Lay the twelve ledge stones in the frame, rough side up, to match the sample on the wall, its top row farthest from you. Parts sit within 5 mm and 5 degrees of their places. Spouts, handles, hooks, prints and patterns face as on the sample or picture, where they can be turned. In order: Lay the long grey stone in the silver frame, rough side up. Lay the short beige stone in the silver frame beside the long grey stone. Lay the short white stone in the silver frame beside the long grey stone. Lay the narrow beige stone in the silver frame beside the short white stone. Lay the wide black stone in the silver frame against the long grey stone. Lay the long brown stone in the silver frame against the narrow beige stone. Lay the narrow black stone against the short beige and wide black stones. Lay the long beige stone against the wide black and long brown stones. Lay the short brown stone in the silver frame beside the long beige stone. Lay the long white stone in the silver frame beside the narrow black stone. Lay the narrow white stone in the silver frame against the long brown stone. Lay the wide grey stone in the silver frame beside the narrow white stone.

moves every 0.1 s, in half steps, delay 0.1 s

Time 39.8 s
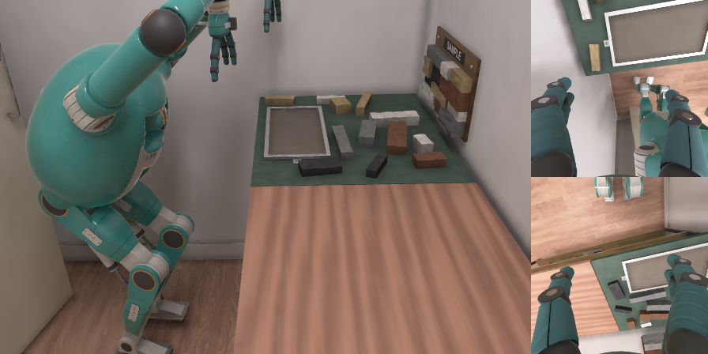C528 R471594587500600500522500598126t500425646i512574647m488574647e447554519 L503584674500600500480499402126t500575645i512426647m488426647e463554619

hold
B500499502
B501495507
B503491514
B504486522
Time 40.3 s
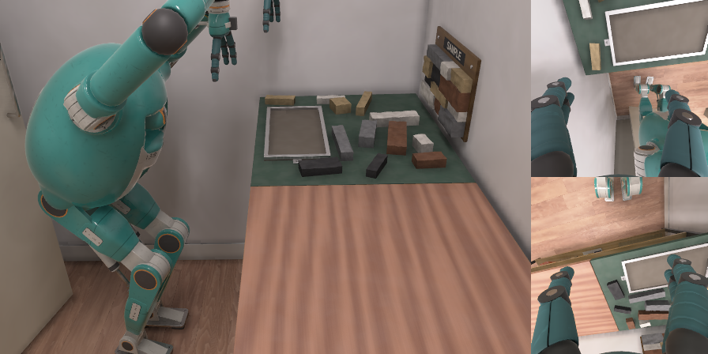C528 R471594587500600500520500598126t500425646i512574647m488574647e449554518 L502584675500600499482499402126t500575645i512426647m488426647e463554619

B505482529
B506478535
B507474540
B508471545
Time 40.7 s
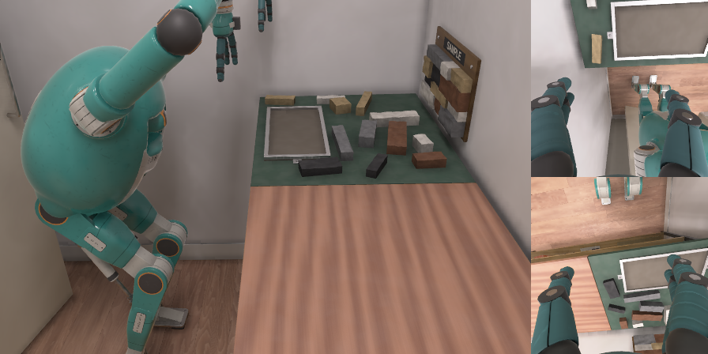C528 R473594587500600500511500599126t500425646i512574647m488574647e456554517 L496584677500600499490499400126t500575645i512426647m488426647e462554618

B509469549
B510467553
B511465556
B511464558
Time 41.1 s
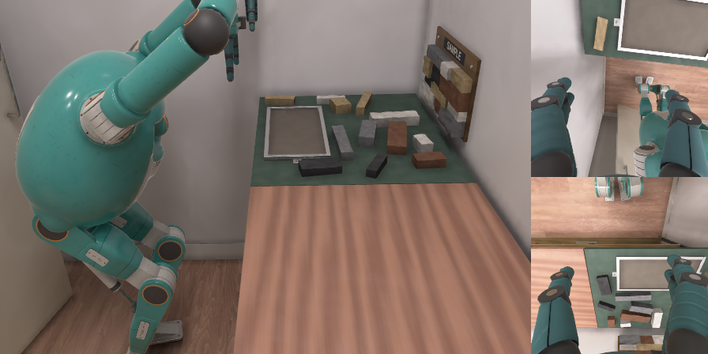C528 R477594587500600500496500600126t500425646i512574647m488574647e470554515 L486584680500600499506499400126t500575645i512426647m488426647e462554616

B511463559
B511463558
B511464557
B511466555
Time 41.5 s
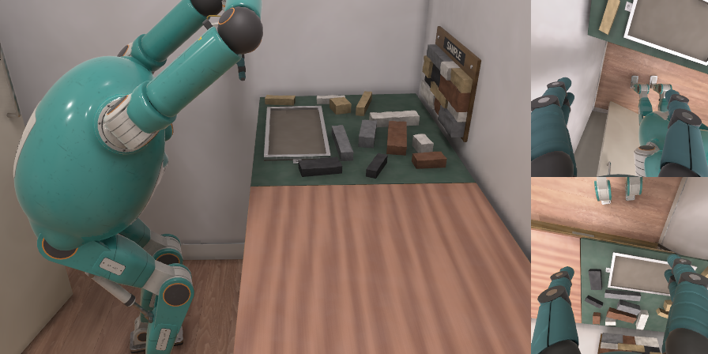C528 R482594588500600500478500598126t500425646i512574647m488574647e488554516 L474584681500600499523499403126t500575645i512426647m488426647e461554614

B510467553
B509470549
B508473544
B507476538
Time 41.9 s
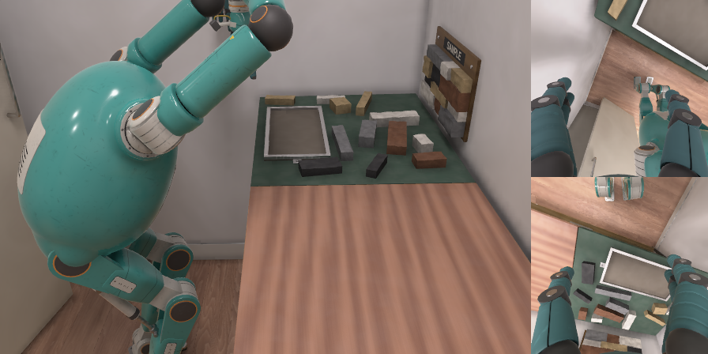C528 R486594590500600500461500592126t500425646i512574647m488574647e506554521 L462584680500600499540499408126t500575645i512426647m488426647e461554612

B506479533
B504483527
B503487520
B502491513
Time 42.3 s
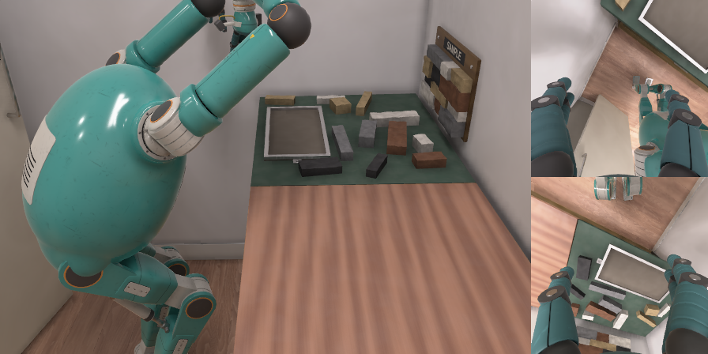C528 R488594591500600500454500589126t500425646i512574647m488574647e514554524 L457584679500600499547499412126t500575645i512426647m488426647e461554611

B501496506
hold
hold
hold
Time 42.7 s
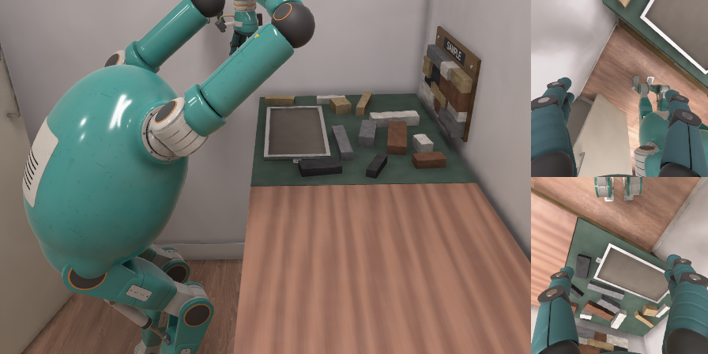C528 R488594591500600500453500588126t500425646i512574647m488574647e515554524 L456584679500600499548499412126t500575645i512426647m488426647e461554611

hold
R506504499500498500500t500502500i500498500m500498500 L490512499500494502500t500497500i500503500m500503500
R512510500500494500500t500511500i500489500m500489500 L478528501500488502500t500489500i500511500m500511500
R521516503500490500500t500512500i500488500m500488500 L464544503499484504500t500488500i500512500m500512500
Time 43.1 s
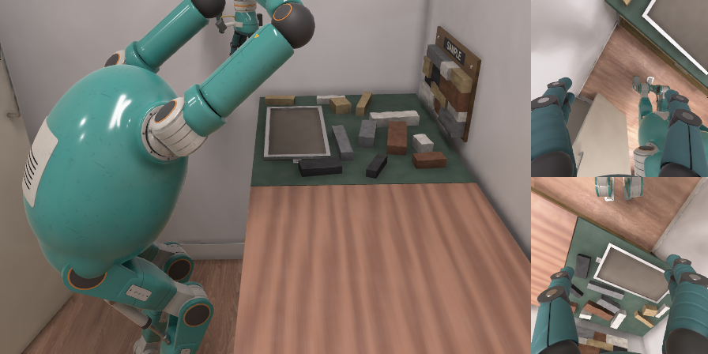C528 R489595591500600500451500587125t500428646i512570647m488570647e515554524 L453587679499600500552500415124t500571646i512430647m488430647e462555610

R527518504500488500500t500511499i500489499m500489499 L452556504499478506500t500489500i500511500m500511500
R533522504500486500500t500508499i500490499m500490499 L438568506499474508500t500492500i500511500m500511500e519528506
R537526503500484500500t500506500i500489500m500489500 L430576507499472510500t500494500i500511500m500511500e518528514
R539528503500482500500t500506500i500488500m500488500 L426578508502474512500t500495500i500511500m500511500e519534522
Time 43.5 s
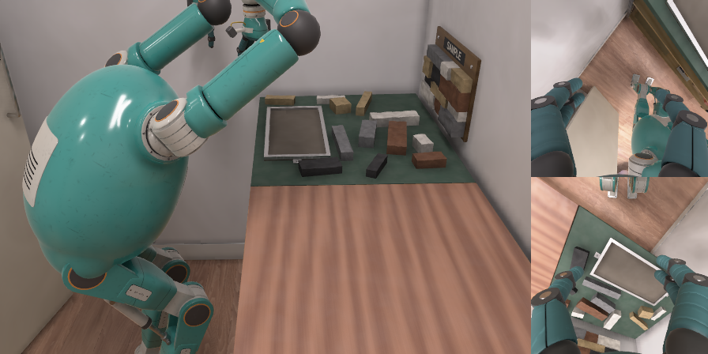C528 R495599592500600500443500582100t500440645i512557646m488557646e518558524 L443599680495600498565502424100t500560646i512443647m488443647e465559612

R539528503500482500500t500506500i500487500m500487500 L427578510502474514500t500494500i500511500m500511500e520538528
R537528503500482500500t500507500i500488500m500488500 L425574510502476514500t500493500i500511500m500511500
R537528505500482500500t500508500i500488500m500488500 L423574510504478514500t500492500i500511500m500511500
R539528505500484500500t500508500i500488500m500488500 L423574510504480514500t500492500i500511500m500511500
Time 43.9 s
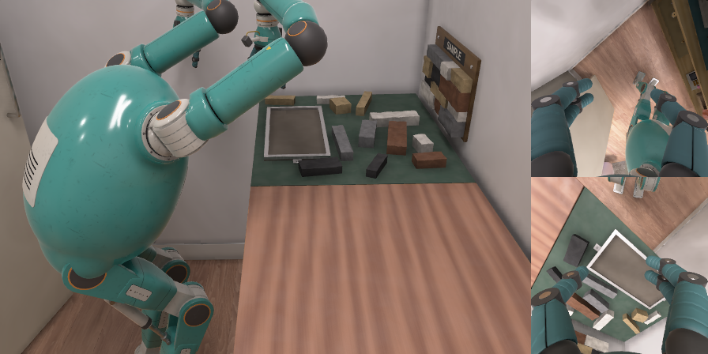C528 R504606593499600500431500573075t500449646i512541647m488541647e522564523 L424618682485599498579511439077t500551646i512458647m488458647e470569620

R539526505500484500500t500509500i500490500m500490500 L423572512504484514500t500491500i500512500m500512500e508536547
R539526503500482498500t500509500i500495500m500495500 L421570515506486513500t500491500i500511500m500511500e505538552
R537528503500482498500t500509500i500497500m500497500 L419570515506486515500t500491500i500505500m500505500e503542554
R539528505502482500500t500511500i500498500m500498500 L419570515506488515500t500490500i500505500m500505500
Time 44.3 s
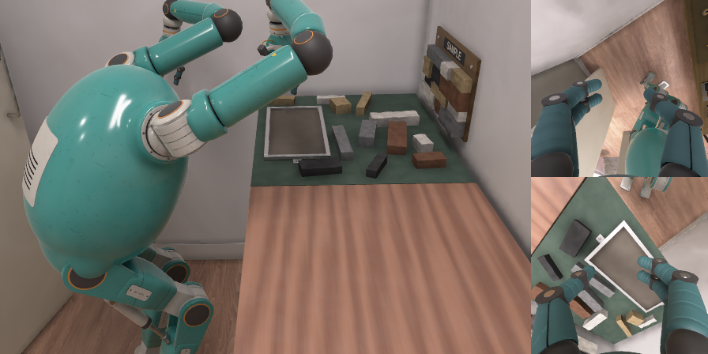C528 R513612593500600500422500563056t500459646i512533647m488533647e525569522 L406634685475597499584521450054t500541646i512469647m488469647e471578632

R539528505502482500500t500505499i500494499m500494499e509518495 L419566515506492515500t500489500
R537528503500484500500t500502500i500499500m500499500e508514497 L420566517506494515500t500497499i500505499m500505499
R537528503500484500500t500504499i500497499m500497499 L418566517506494515500t500490498i500509498m500509498
R537528505500482500500t500513498i500493499m500493499 L418566519508496517500t500497499i500502499m500502499
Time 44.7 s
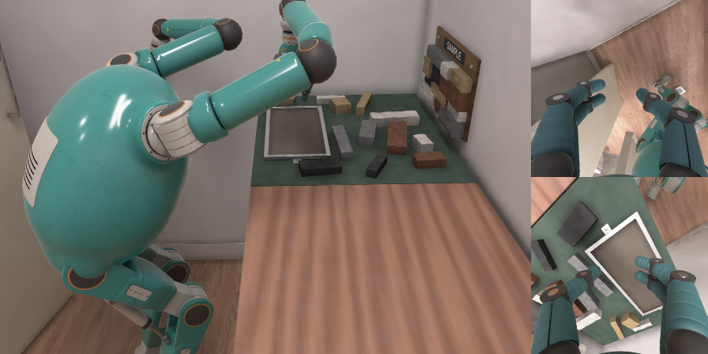C528 R520618594500600500416500554048t500465645i512529646m488529646e527572521 L391647688466594501584531455043t500533646i512473647m488473647e470585642

R537528505500482500500t500502500i500499500m500499500 L418564517508500517500t500490498i500504499m500504499
R537526503500482500500t500499501i500503501m500503501 L418564517506502517500t500500501i500495501m500495501
R539526503500482498500 L418564519506504515500
R539528505500484498500 L418564521506506515500
